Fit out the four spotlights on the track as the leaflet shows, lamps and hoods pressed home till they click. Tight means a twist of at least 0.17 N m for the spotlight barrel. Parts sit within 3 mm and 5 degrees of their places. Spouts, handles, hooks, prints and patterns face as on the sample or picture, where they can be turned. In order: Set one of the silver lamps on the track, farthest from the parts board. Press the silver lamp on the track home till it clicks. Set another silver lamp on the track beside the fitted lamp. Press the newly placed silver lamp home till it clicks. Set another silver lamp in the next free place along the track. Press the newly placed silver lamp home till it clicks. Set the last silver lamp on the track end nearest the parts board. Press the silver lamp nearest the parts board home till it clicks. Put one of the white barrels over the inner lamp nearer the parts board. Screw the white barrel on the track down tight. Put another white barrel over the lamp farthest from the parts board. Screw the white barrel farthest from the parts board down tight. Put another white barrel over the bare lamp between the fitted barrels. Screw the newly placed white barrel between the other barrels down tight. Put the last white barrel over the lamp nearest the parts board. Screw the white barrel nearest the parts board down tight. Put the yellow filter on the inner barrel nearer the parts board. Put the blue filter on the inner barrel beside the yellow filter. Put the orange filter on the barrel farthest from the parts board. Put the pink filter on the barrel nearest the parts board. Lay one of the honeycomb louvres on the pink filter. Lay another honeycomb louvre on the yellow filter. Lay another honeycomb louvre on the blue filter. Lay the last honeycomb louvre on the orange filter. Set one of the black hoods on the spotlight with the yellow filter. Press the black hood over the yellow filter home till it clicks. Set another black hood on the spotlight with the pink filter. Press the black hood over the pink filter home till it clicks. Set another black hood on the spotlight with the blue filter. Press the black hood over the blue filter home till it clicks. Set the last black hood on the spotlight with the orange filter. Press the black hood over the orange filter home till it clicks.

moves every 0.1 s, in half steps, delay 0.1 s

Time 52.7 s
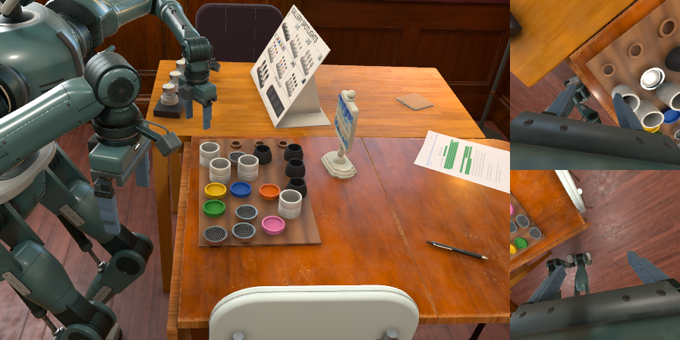C536 R461635407500600500480500402110e399608375 L473689564499600500576501435066e441622629

L539512420500466498500e587500439
L532510437500474498500
L520508458498482500500
L510504479
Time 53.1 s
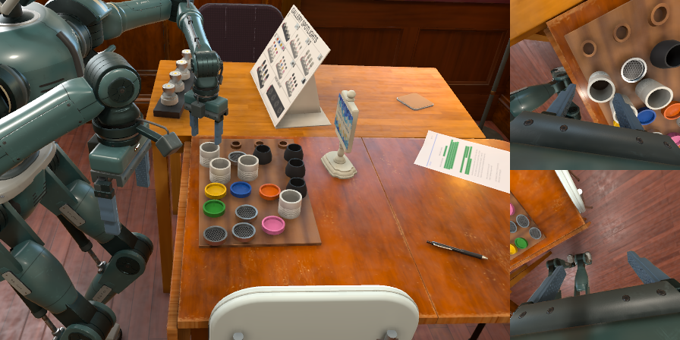C536 R461635407500600500481500402110e399608375 L480691550500600500587501451066e455622619

hold
hold
hold
L504510498500500498500
L506522497
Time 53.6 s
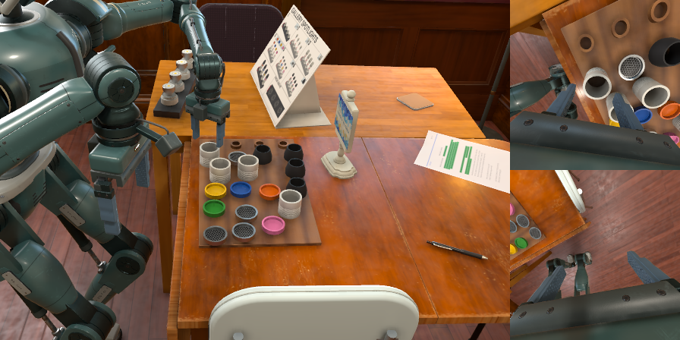C536 R461635407500600500481500402110e399608375 L480692549500600500587500452066e455623618

L506536497
L502540500
L500538500
L500530500
